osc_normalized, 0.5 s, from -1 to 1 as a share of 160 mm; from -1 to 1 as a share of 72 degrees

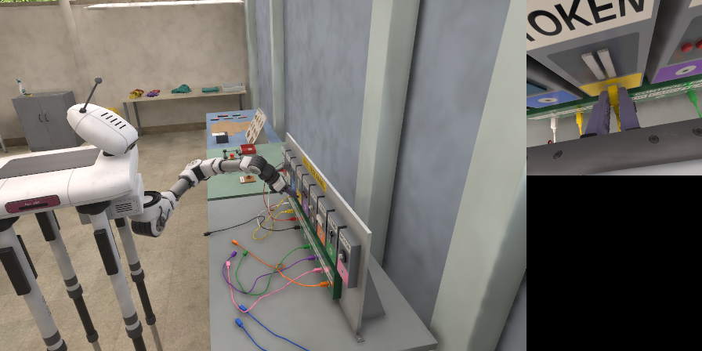R 849 -18 214, 69 -10 -72, -14 -99 0, 13. Base. Camera 376 -1157 879, 26 87 -42, 95 -30 -4

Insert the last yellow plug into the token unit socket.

[-0.077, 0.005, 0.000, 0.000, 0.000, 0.000, 1.00, 0.005, 0.000, 0.000]
